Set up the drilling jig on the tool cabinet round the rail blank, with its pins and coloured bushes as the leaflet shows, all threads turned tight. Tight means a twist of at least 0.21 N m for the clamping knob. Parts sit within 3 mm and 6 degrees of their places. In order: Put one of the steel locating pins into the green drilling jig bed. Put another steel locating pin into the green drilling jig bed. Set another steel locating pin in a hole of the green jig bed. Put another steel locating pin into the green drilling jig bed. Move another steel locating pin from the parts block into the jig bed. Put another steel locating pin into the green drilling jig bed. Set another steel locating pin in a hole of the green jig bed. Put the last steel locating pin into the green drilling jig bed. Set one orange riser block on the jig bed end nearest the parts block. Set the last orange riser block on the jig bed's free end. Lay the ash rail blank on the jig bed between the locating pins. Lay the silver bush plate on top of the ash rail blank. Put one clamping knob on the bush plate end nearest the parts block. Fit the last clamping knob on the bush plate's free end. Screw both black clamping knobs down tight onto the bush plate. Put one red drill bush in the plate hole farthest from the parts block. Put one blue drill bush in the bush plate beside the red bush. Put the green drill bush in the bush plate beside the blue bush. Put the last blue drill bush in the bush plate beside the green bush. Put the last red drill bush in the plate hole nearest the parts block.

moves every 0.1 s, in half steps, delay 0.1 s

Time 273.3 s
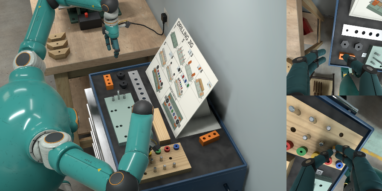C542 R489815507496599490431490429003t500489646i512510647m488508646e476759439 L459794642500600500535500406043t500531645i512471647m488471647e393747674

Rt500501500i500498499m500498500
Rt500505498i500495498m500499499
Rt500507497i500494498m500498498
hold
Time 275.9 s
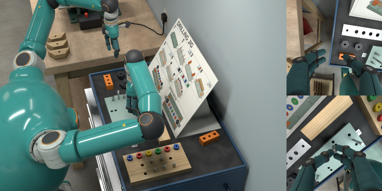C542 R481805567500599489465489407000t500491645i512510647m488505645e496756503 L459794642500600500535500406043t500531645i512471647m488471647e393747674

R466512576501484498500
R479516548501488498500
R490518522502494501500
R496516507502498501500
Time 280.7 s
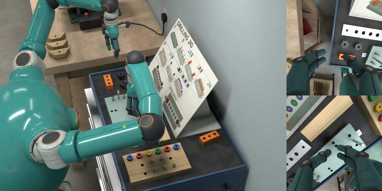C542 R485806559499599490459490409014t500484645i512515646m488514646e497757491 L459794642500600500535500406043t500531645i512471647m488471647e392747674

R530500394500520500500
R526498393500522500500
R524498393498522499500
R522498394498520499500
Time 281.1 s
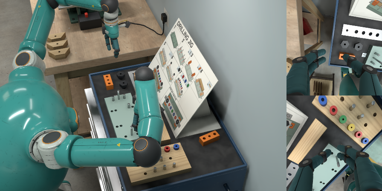C542 R493805533498600490443491418014t500484645i512515646m488514646e490757461 L459794642500600500535500406043t500531645i512471647m488471647e392747674

R518504399500520500500
R518508409500518500500
R512514439498512499500
R506518470498506499500
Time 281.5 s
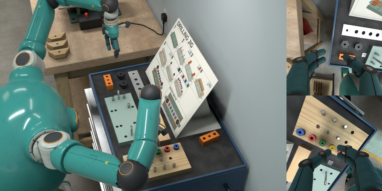C542 R496806514496600491433491426014t500484645i512515646m488514646e482758446 L459794642500600500535500406043t500531645i512471647m488471647e392747674

R503516488498504501500
R502508494
R501504498
hold
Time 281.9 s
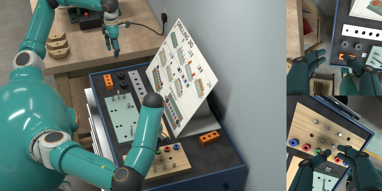C542 R497809509496599490431490429014t500484645i512515646m488514646e480759443 L459794642500600500535500407043t500531645i512471647m488471647e392747674

hold
hold
hold
R502508501
R501516502
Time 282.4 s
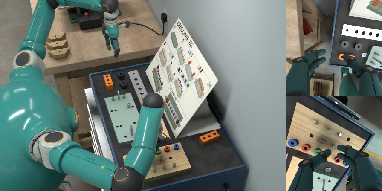C542 R497809509496599490431490429014t500484645i512515646m488514646e480759443 L459794642500600500535500406043t500531645i512471647m488471647e392747674

R501522502
R502522501
R500520500
R498516499e498498499
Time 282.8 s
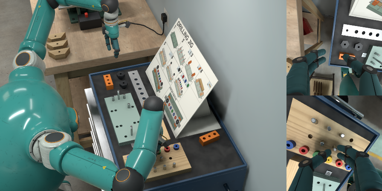C542 R498814510496599490431490429014t500484645i512515646m488514646e480761443 L459794642500600500535500406043t500531645i512471647m488471647e392747674

R500510500
hold
hold
Rt500503500i500496500m500496500
Rt500504500i500495500
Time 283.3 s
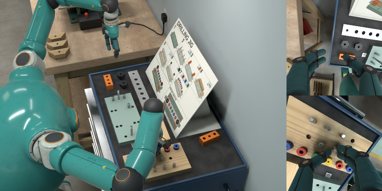C542 R497816510496599490431490429013t500484645i512515646m488514646e480760443 L459794642500600500535500406043t500531645i512471647m488471647e392747674

Rt500504500m500495500
Rt500504500i500495500m500495500
Rt500504500i500495500m500495500
Rt500499500i500500499m500495500
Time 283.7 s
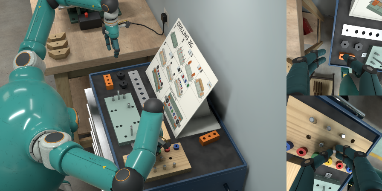C542 R497816510496599490431490429004t500489645i512511647m488509647e480760443 L459794642500600500535500406043t500531645i512471647m488471647e392747674

Rt500501499i500498499m500499499
Rt500505498i500495498m500498499
Rm500499499
hold
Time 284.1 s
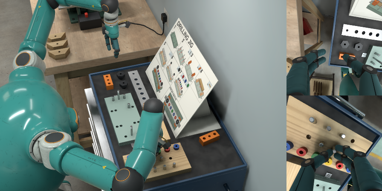C542 R497816510496599490431490429001t500490645i512510647m488506646e480760443 L459794642500600500535500406043t500531645i512471647m488471647e393747674

Ri500494498m500499499
hold
hold
R500484500
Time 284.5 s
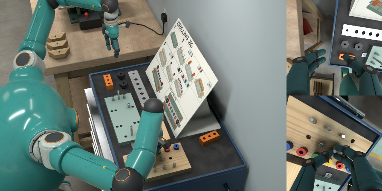C542 R497816510496599490431490429000t500490645i512510647m488504645e480760443 L459794642500600500535500406043t500531645i512471647m488471647e392747674

R500470500
R495460503500498500500
R489458510500494500500
R468466527500484500500
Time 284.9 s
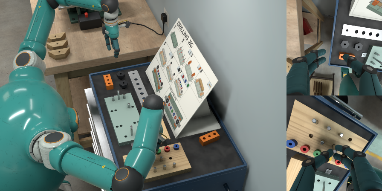C542 R497810510496599490431490428000t500490645i512510647m488504645e480759443 L459794642500600500535500406043t500531645i512471647m488471647e393747674

R446480548500476500500
R433492565500472500500
R429500572500470500500e537486565
R432502579500468500500e539484579
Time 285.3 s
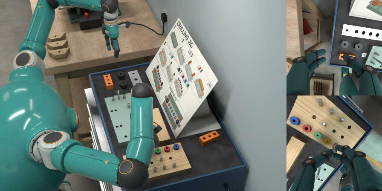C542 R485805521498599489445490417000t500490645i512510647m488504645e486756455 L459794642500600500535500406043t500531645i512471647m488471647e393747674

R438500585500466500500
R445500591501466502500
R452500595501468502500
R460502597502468501500
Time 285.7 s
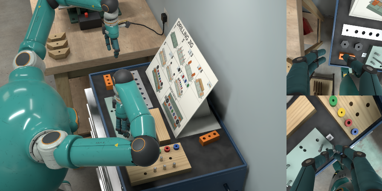C542 R473805537501599489465490407000t500490645i512510647m488504645e493754471 L459794642500600500535500406043t500531645i512471647m488471647e393747674

R466502599500468500500e511494615
R472500600500468500500e502494612
R474500601502468501500e495500606
R475506595502470501500e491508599
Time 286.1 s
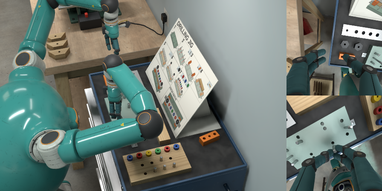C542 R465806561503599489492489401000t500490645i512510647m488504645e495754503 L459794642500600500535500406043t500531645i512471647m488471647e393747674

R479510581502474501500e486508583
R486518552502482501500e490510553
R494520523502490501500
R500516508500494500500
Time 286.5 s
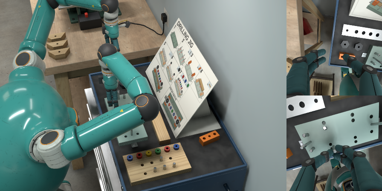C542 R461809576504599490508490401000t500490645i512510647m488504645e493756515 L459794642500600500535500406043t500531645i512471647m488471647e392747674

R499508504
R499504502
hold
hold
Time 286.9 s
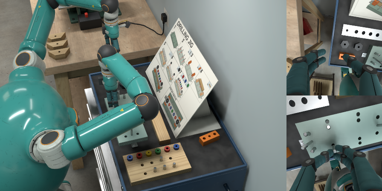C542 R461810577505599490510490401000t500490645i512510647m488504645e493756516 L459794642500600500535500406043t500531645i512471647m488471647e392747674

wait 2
R500502500
R502506501
R504508501
R501510502
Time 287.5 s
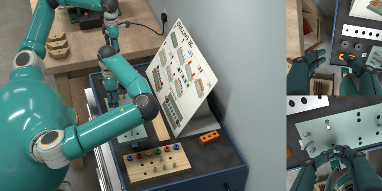C542 R461811577505599490510490401000t500490645i512510647m488504645e493757516 L459794642500600500535500406043t500531645i512471647m488471647e392747674

R499510502
R500510500
R501510498
R501512498
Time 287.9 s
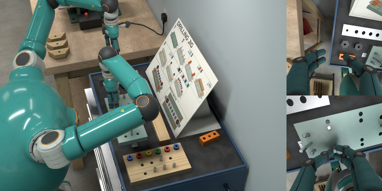C542 R461813577505599490510490401000t500490645i512510647m488504645e494758516 L459794642500600500535500406043t500531645i512471647m488471647e392747674

R500510500
R499510502
R500508500t500502500i500495498m500501501
Rt500501500
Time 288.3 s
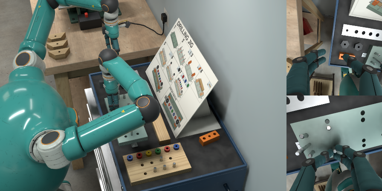C542 R461816577505599490510490401000t500490645i512510647m488504645e494759516 L459794642500600500535500406043t500531645i512471647m488471647e392747674

R500500500
Rt500502499
hold
Rt500501499i500498499
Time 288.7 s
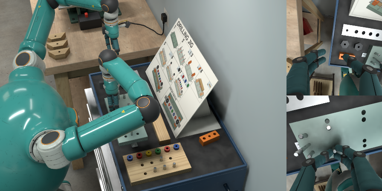C542 R461816577505599490510490401001t500490645i512510647m488505646e494759516 L459794642500600500535500406043t500531645i512471647m488471647e392747674

Rt500500501i500500501
Rt500498500i500502500m500502500
Rt500497500i500503500m500503500
Rt500496499i500504499m500505500
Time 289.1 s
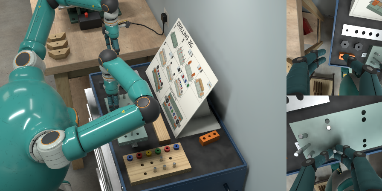C542 R461816577505599490510490401003t500488646i512512647m488506646e494759516 L459794642500600500535500406043t500531645i512471647m488471647e392747674

Rt500496500i500504500m500507501
Ri500502500m500506501
hold
Rm500503500
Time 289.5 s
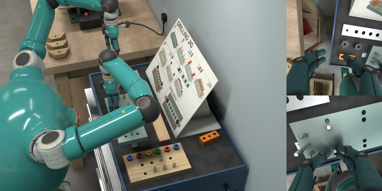C542 R461816577505599490510490401013t500484645i512515647m488513647e494759516 L459794642500600500535500406043t500531645i512471647m488471647e392747674

hold
hold
R500484500
R501468498
R508460494501504498500
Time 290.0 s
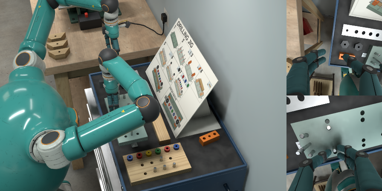C542 R461812577505599490510490401014t500484645i512515647m488515646e494758516 L459794642500600500535500406043t500531645i512471647m488471647e392747674

R521462485500510500500
R545472469500520500500
R569484450500526500500
R578494438500530500500
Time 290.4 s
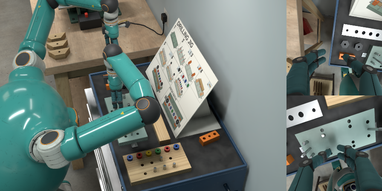C542 R468807572504599490500490401014t500484645i512515647m488515646e494755511 L459794642500600500535500406043t500531645i512471647m488471647e392747674

R578498432500530500500
R573498426500530500500
R566498420500532500500e497500408
R559498416498532499500e490496411
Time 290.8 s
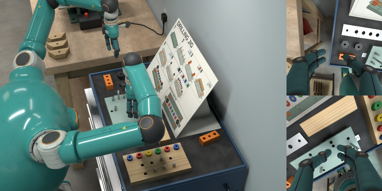C542 R486806555501599490474491404014t500484645i512515647m488515646e496757487 L459794642500600500535500406043t500531645i512471647m488471647e392747674

R554498413498530499500
R549498409500530500500
R543500406500532500500
R540498403498532499500
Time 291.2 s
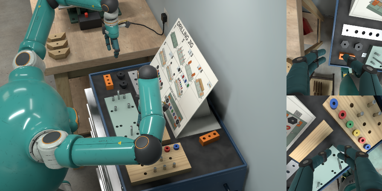C542 R497805535498599490452490413014t500484645i512515647m488515646e492757467 L459794642500600500535500406043t500531645i512471647m488471647e392747674

R537500404498530499500
R534504410500528500500
R531508419500526500500
R522514448498518499500
